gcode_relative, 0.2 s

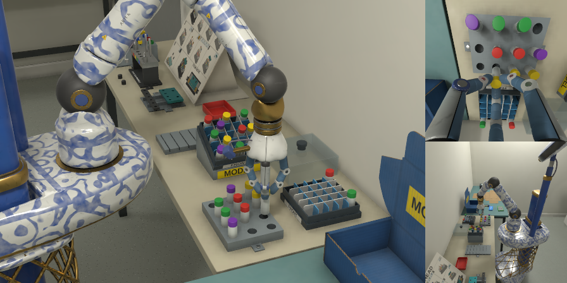R 312 -349 95, 0 0 -100, 70 71 0, 14, tips 0 -15 147, 13 8 147, -13 8 146. Base. Camera -450 -1193 818, 52 71 -47, 80 -60 -2

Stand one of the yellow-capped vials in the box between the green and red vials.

G91 G1 X22.9 Y-4.9 Z32.2 A0.0 B0.0 C0.0 S0.0
